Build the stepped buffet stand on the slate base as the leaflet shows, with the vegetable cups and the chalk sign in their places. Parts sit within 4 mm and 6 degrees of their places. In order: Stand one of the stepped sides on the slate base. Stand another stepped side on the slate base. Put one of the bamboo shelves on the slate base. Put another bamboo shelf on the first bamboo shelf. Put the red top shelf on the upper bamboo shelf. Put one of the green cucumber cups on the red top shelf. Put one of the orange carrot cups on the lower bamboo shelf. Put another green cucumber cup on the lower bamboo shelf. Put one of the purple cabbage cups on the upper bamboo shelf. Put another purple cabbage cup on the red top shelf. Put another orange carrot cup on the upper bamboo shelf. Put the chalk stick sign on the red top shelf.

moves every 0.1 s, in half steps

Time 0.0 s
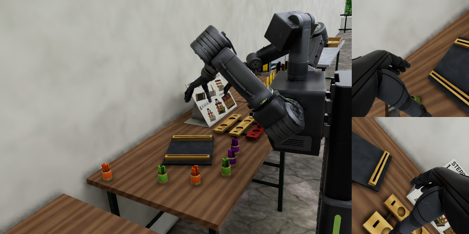C522 R567622616500600500409500542081t513490603i518589604m503590605r489590602l476588586e657551592 L517602549500600500591500458081t513510603i518411604m503410605r489410602l476412586e524534468

R501498497 L501498497
R506500506502500499500t500506501i500494501m500494500r500494500l500496502 L497500488
R513504518503502498500t500511501i500489501m500488500r500488500l500491504 L493502474
R529510539507502496500t500511501i500487501m500488500r500488500 L482506448
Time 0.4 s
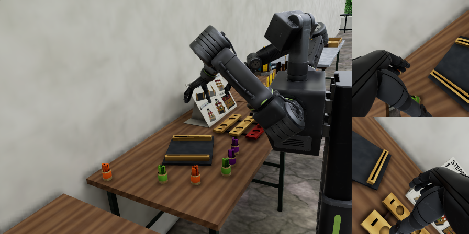C522 R568622619501600501409500543070t513498605i518580606m503581605r490581602l476581589e657551592 L516602547500600500591500458081t513510603i518411604m503410605r489410602l476412586e523534466

R544516564511504495500t500512500i500489500m500488500r500489500l500495503 L472510416
R558520586516504492500t500511500i500489500m500488500r500488500l501493502 L460512390e476500400
R565524598518506491500t500512500i500490500m500488500r500488500l501489502 L455514377e478504384
R570526605519506488500t500502500i500500499m500499500r500494500 L454516373e481510378
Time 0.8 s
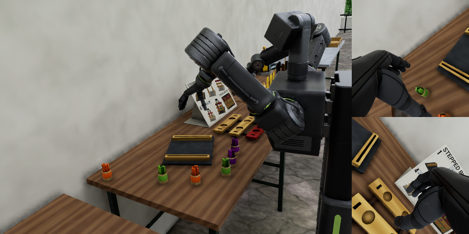C522 R578626634505599509411500545043t513511605i518567606m503567605r490567602l477571592e659552591 L509605529500600501591500458081t513510603i518411604m503410605r489410602l476412586e519534451

R570528610519506488500t501513498i500495499m500497499r500495500l500492500 L453518371e482520372
R570526610519506488500t500501500i500497500m500497500l500498500 L453518371e489530368
R570528610519506488500t500503500i500495500m500495500l500497500 L452516370e496540364
R572526608520506490500t500507499i500496500m500498500 L452516370e494564358
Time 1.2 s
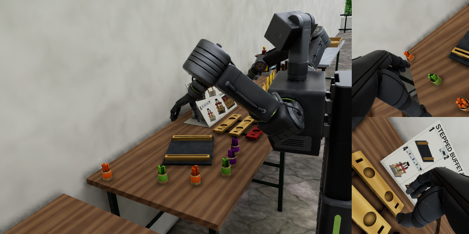C522 R590631653511598518412501548036t513515604i518563605m503564605r490563602l477566592e659555593 L501607508500600501591500458081t513510603i518411604m503410605r489410602l476412586e517539428

R572526608520506490500t501523494i500489498m500495498 L454516369e498584356
R572526608520506490500t500504500i500498500m500498500 L454518369e510596357
R570528610519506488500t499492502i500503501m500500501 L451518368e525604362
R571528611519506488500t499487503 L452518370e533620371
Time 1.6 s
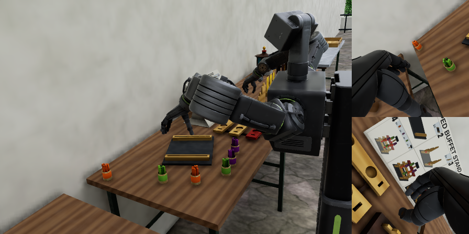C522 R602636672518595527414501551028t513521604i518561605m503562605r490563602l477565592e659562597 L493610486500600501591500458081t513510603i518411604m503410605r489410602l476412586e518554403

R571528611519506488500 L452518370e542632382
R571528611521506489500 L452520370e551642396
R570528610521506489500 L451518368
R568526606520506490500 L451518368
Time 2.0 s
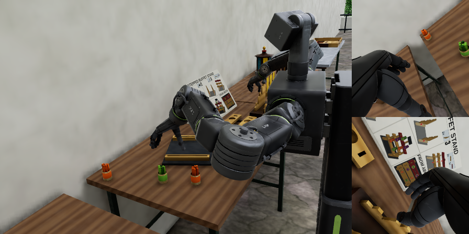C522 R614641691524590537416501554033t512517605i518562606m503563606r490563602l477565592e656571603 L484613464500600501591500458081t513510603i518411604m503410605r489410602l476412586e527578384

R565526601518506491500 L451518368
R554520584515504491500 L451518368
R540516560512504493500 L451518368e565568469
R524508535 L451518368e565542472
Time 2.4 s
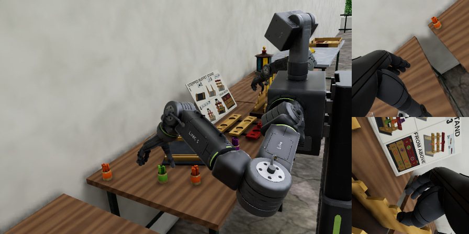C522 R622645705529586542417500556033t512517605i518562606m503563606r490563602l477565592e652582608 L476616443500600501591500458081t513510603i518411604m503410605r489410602l476412586e538596376

R512502516 L452518365e557524479
L452516365e548512482
L452516365e539506487
L453516371
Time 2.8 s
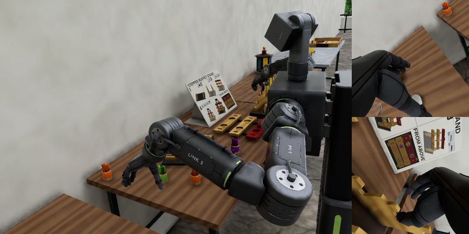C522 R623645707530585543417500556033t512517605i518562606m503563606r490563602l477565592e651584609 L467619421501600501591500458081t513510603i518411604m503410605r489410602l476412586e547599372

L456514379
L464514400
L473510425
L483504454
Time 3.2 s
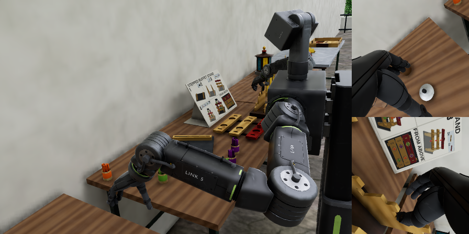C522 R623645707530585543417500556033t512517605i518562606m503563606r490563602l477565592e651584609 L461622405500600501591500458081t513510603i518411604m503410605r489410602l476412586e549599372

L492502476
hold
hold
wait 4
R503498498
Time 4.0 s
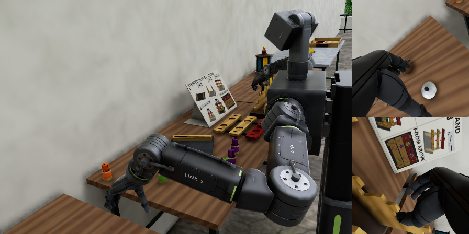C522 R623645707530585543417500556033t512517605i518562606m503563606r490563602l477565592e651584609 L461622403500600500591500458081t513510603i518411604m503410605r489410602l476412586e549599372

L502498496
hold
hold
hold
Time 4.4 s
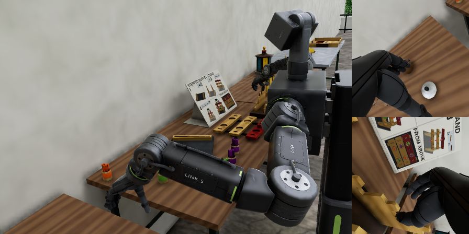C522 R624645707530585543417500556033t512517605i518562606m503563606r490563602l477565592e651584609 L461622403500600500591500458081t513510603i518411604m503410605r489410602l476412586e549599372

R506518510t500505500i500495500m500496500r500496500l500497500
R514540522t500506500i500494500m500494500r500495500l500495500
R520562532t500506500i500494500r500495500l500495500
R523570537t500505500i500494500m500494500r500495500l500495500
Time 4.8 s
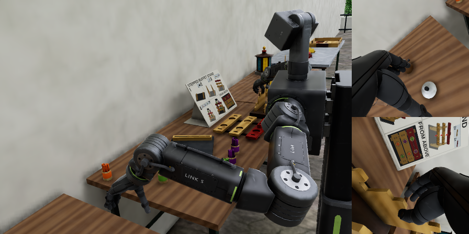C522 R626652710530585543417500556022t512522605i518556606m503557606r490558602l477560592e647589611 L461622403500600500591500458081t513510603i518411604m503410605r489410602l476412586e549599372

R520560532503498501500t500505500i500494500m500494500r500495500l500495500
R515544524t500504500i500493500m500494500r500495500l500495500
R510524513t500505500i500493500m500494500r500494500l500495500 L502500499
Rt500505500i500493500m500494500r500494500l500495500
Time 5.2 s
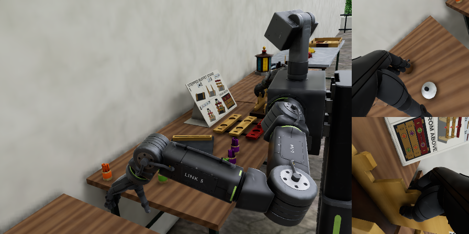C522 R628659715529585544417499556008t512528605i518548606m503549606r490551602l477553592e638599614 L461622403500600500591500458081t513510603i518411604m503410605r489410602l476412586e549599372

Rt500505500i500493500m500494500r500494500l500495500
R502500499t500501499i500496499m500494499r500494500l500495500
Rt501509497i499494497m500498498r500492500l500492500
Rt503525489i499487494m500495497r500493500l500492500
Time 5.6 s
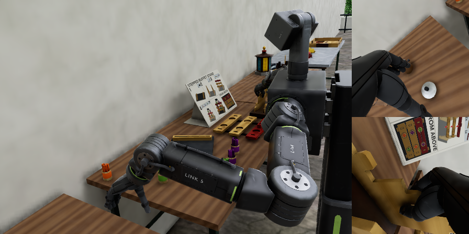C522 R628659715529585544417499556004t512528605i517545605m503545605r489544603l476546592e637600614 L461622403500600500591500458081t513510603i518411604m503410605r489410602l476412586e549599372

Rt505537479i498481490m501493495r501494497
Rt506540475i498479489m501491495r502492496l501497499
Rt506539476r502492496l502497499
Rm500492496r501493496
Rt506538477
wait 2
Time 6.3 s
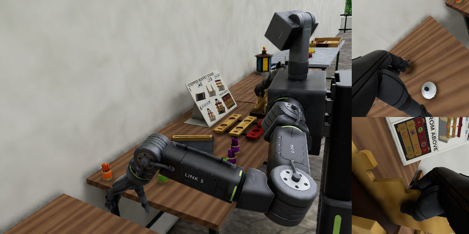C522 R628660715529585544417500555002t513530604i518544605m504544604r489544603l476543592e637600614 L461622403500600500591500458081t513510603i518411604m503410605r489410602l476412586e549599372

R502484499
R500464500
R500428500
R495402491501500502500
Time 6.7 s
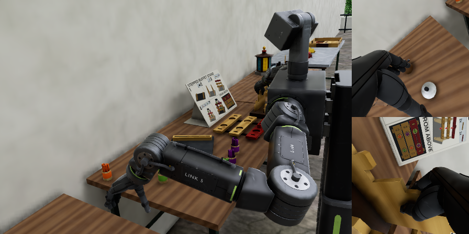C522 R628653715529585544417500555002t513529604i518544605m504544604r489544602l477543592e639596613 L461622403500600500591500458081t513510603i518411604m503410605r489410602l476412586e549599372

R475404466501488502500
R451426436501476502500
R429456412499466503500t503536477i498476487m500493496r501496498
R418482398498460504500
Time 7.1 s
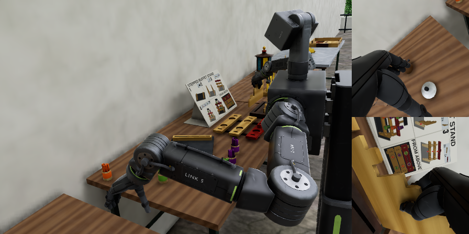C522 R619641705522585548410499543001t515532604i518547606m503544604r490542601l478541591e651585608 L461622403500600500591500458081t513510603i518411604m503410605r489410602l476412586e549599372

R412498392496456505500
R411504390496454505500
R409504391496456505500t502535478i498474486r500497498
R409504391496456505500
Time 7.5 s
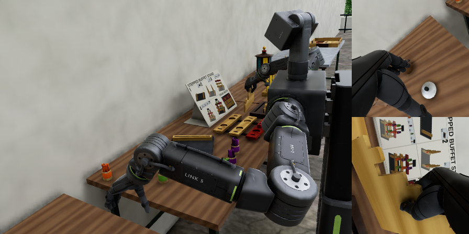C522 R603641687508586551402498519001t515532604i518547606m503545604r490542601l478541591e659579603 L461622403500600500591500458081t513510603i518411604m503410605r489410602l476412586e549599372

R410504393496456505500
R410504393498454504500
R410504393498454504500
R408504392496454505500t501535479l500499500
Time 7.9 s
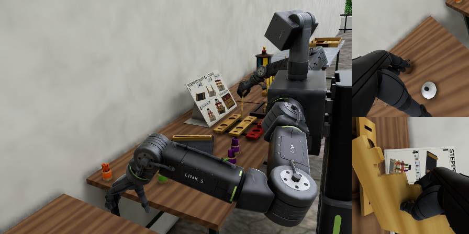C522 R587642669493586550400496493001t515532604i518547606m503545604r489542601l478541591e662579601 L461622403500600500591500458081t513510603i518411604m503410605r489410602l476412586e549599372

R409504394496456505500
R409504394496456505500
R409504394497456507500
R409504394497454507500
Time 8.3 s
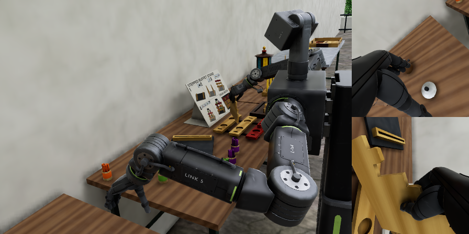C522 R571642651478586545405493468001t514532604i518547606m503545604r489542601l478541592e661581602 L461622403500600500591500458081t513510603i518411604m503410605r489410602l476412586e549599372

R409506394496454505500
R407504395498454504500
R407504395498456504500t500535479r501497499l501499499
R410504396498456504500
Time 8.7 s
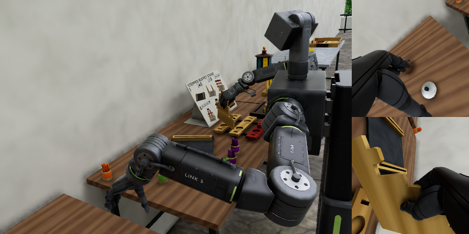C522 R555643633465586537417491445001t514532604i518547606m503545604r490542602l478541591e655585606 L461622403500600500591500458081t513510603i518411604m503410605r489410602l476412586e549599372

R411504398498456504500
R411502398498456504500
R411502398498456504500
R411502398498456504500
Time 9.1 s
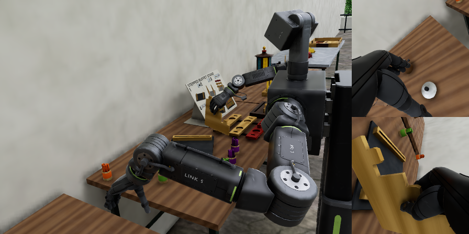C522 R539644616456586526435489425001t514532604i518547606m503545604r490543602l478541591e644590612 L461622403500600500591500458081t513510603i518411604m503410605r489410602l476412586e549599372

R410502396497456507500
R411502398497456507500
R411502398498456504500
R411502398498456504500t499535479i498473485m501493497l502499499
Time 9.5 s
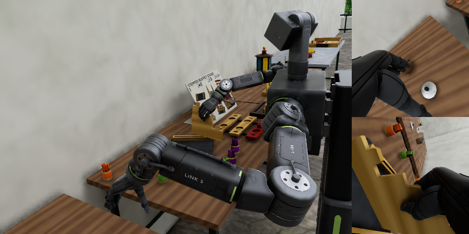C522 R524645600449585514454486412001t514532604i518547606m503545604r490543602l478541591e628598616 L461622403500600500591500458081t513510603i518411604m503410605r489410602l476412586e549599372

R409502399498456504500
R409502399499456506500e379540495
R409500399499456506500e374532486
R412502399499458506500e373526477
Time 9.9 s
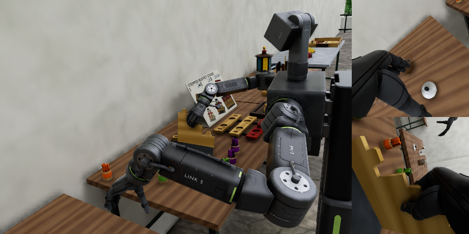C522 R506646580446584497482485403001t513532604i517547606m503545605r490543602l479541591e608605616 L461622403500600500591500458081t513510603i518411604m503410605r489410602l476412586e549599372

R416504406498460504500t499534479l501500500
R428510418498466504500
R454518444499476503500
R479522473
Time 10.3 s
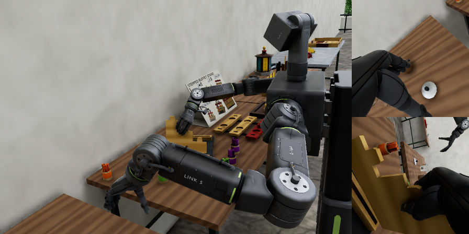C522 R494648566446583486501484401002t513532604i517547606m503545605r490543602l479542591e589610610 L460622403500600500591500458081t513510603i518411604m503410605r489410602l476412586e549599372

R497516492
R503508501
Rt499534480l500499499
hold
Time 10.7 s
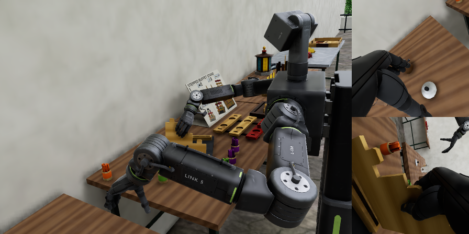C522 R494650566446583486501484401002t513532604i517547606m503545605r490543602l478542591e587611609 L461622403500600500591500458081t513510603i518411604m503410605r489410602l476412586e550599372

hold
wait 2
R505498504
hold
R504498502
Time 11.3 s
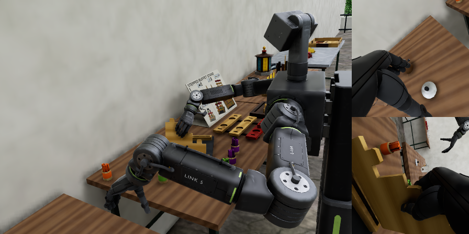C522 R494650566446583486501484401002t513532604i517547606m503545605r490543602l478542591e588611609 L461622403500600500591500458081t513510603i518411604m503410605r489410602l476412586e549599372

hold
hold
R503500501497498499500
R502504503493496500500
R503508505490494499500
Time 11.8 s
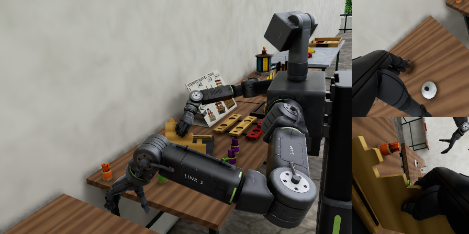C522 R494650567446583483503482402002t513532604i517547606m503545605r490543602l478542591e587612609 L461622403500600500591500458081t513510603i518411604m503410605r489410602l476412586e549599372

R501510506489494497500
R500510504491494496500
R502510503
R502510503
